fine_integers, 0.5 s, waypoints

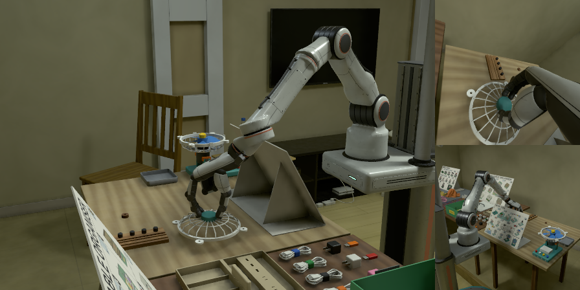R 735 178 84, 3 -2 -100, 80 -60 3, 40, tips 21 35 177, 34 95 178, 9 98 178, -14 60 80, -31 60 72. Base. Camera 1097 1403 631, -29 -92 -26, -95 31 -1
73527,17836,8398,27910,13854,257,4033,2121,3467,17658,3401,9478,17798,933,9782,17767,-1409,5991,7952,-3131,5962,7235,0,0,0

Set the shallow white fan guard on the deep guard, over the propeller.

75207,5404,23466,25660,17729,237,2590,2225,4551,17460,3280,8836,17630,919,9382,17639,-1426,6023,7911,-3079,5960,7236,3,20,3
